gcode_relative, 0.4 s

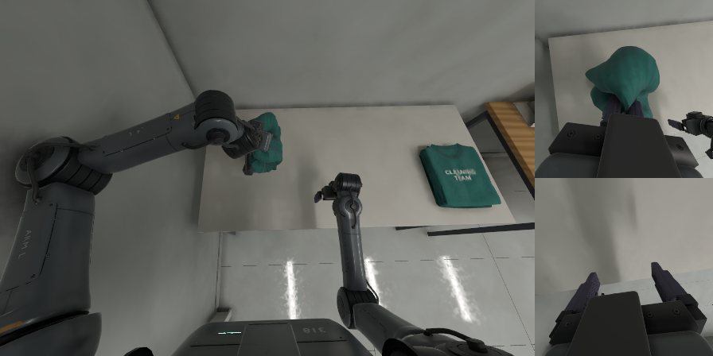R 409 -279 137, 0 0 -100, 0 -100 0, 94. L 561 5 411, 58 -23 -78, -37 -93 1, 15. Base. Camera 216 -2 914, 36 -1 -93, -3 -100 0

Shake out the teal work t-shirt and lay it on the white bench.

T2 G91 G1 X0.0 Y0.0 Z0.0 A0.0 B0.0 C0.0 S8.3
